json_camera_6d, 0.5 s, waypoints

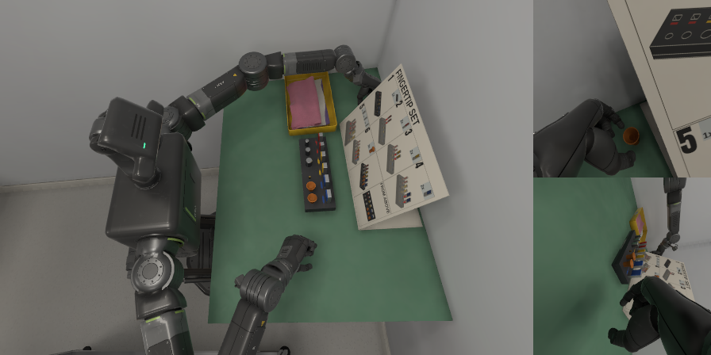R 118 220 728, 68 36 63, 7 -90 44, 25, tips 15 19 125, 15 75 126, 6 43 74, -10 40 66, -21 40 59. L 395 -276 992, 17 65 74, -98 16 8, 25, tips 15 -19 124, 15 -74 125, 7 -44 74, -10 -40 66, -22 -39 59. Base. Camera 846, -14 -44 -89
{"right": {"position": [0.118, 0.220, 0.728], "rotation": [-0.727, 0.256, 0.637, 0.068, -0.896, 0.438], "gripper": 0.025, "thumb": [0.015, 0.019, 0.125], "index": [0.015, 0.075, 0.126], "middle": [0.006, 0.043, 0.074], "ring": [-0.010, 0.040, 0.066], "little": [-0.021, 0.040, 0.059]}, "left": {"position": [0.395, -0.276, 0.992], "rotation": [0.068, 0.738, -0.671, -0.984, 0.162, 0.079], "gripper": 0.025, "thumb": [0.015, -0.019, 0.124], "index": [0.015, -0.074, 0.125], "middle": [0.007, -0.044, 0.074], "ring": [-0.010, -0.040, 0.066], "little": [-0.022, -0.039, 0.059]}, "base": [0.000, 0.000, 0.000]}

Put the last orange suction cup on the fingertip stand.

{"right": {"position": [0.118, 0.220, 0.728], "rotation": [-0.727, 0.256, 0.637, 0.068, -0.896, 0.438], "gripper": 0.026, "thumb": [0.015, 0.019, 0.125], "index": [0.015, 0.075, 0.126], "middle": [0.006, 0.043, 0.075], "ring": [-0.010, 0.040, 0.066], "little": [-0.022, 0.040, 0.059]}, "left": {"position": [0.398, -0.259, 1.001], "rotation": [0.069, 0.740, -0.670, -0.983, 0.164, 0.080], "gripper": 0.025, "thumb": [0.015, -0.019, 0.124], "index": [0.015, -0.074, 0.125], "middle": [0.007, -0.044, 0.074], "ring": [-0.010, -0.040, 0.066], "little": [-0.021, -0.039, 0.059]}, "base": [0.000, 0.000, 0.000]}
